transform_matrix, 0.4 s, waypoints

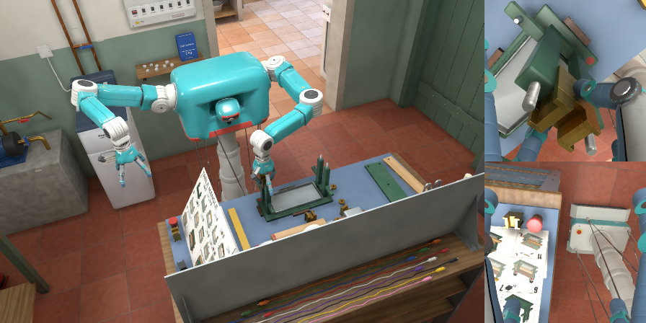R 328 -466 329, -1 1 -100, -77 64 2, 126, tips 0 -73 123, 72 0 123, 0 72 123, -72 0 123. L 469 27 201, 0 1 -100, -2 -100 -1, 24, tips 0 18 122, 83 0 119, 0 -20 123, -75 0 122. Base. Camera 1474 -334 1292, -71 20 -67, 34 94 -8
right matrix: -0.644 -0.765 -0.011 0.328 -0.765 0.644 0.010 -0.466 -0.001 0.015 -1.000 0.329; gripper: 0.126; thumb: 0.000 -0.073 0.123; index: 0.072 0.000 0.123; middle: 0.000 0.072 0.123; ring: -0.072 0.000 0.123
left matrix: 1.000 -0.024 -0.004 0.469 -0.024 -1.000 0.008 0.027 -0.004 -0.008 -1.000 0.201; gripper: 0.024; thumb: 0.000 0.018 0.122; index: 0.083 0.000 0.119; middle: 0.000 -0.020 0.123; ring: -0.075 0.000 0.122
base: 0.000 0.000 0.000

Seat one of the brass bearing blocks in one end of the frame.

right matrix: -0.644 -0.765 -0.011 0.328 -0.765 0.644 0.011 -0.467 -0.001 0.016 -1.000 0.329
left matrix: 1.000 -0.025 -0.005 0.467 -0.025 -1.000 0.006 0.010 -0.005 -0.006 -1.000 0.183; gripper: 0.010; thumb: 0.000 0.015 0.120; index: 0.084 0.000 0.118; middle: 0.000 -0.015 0.122
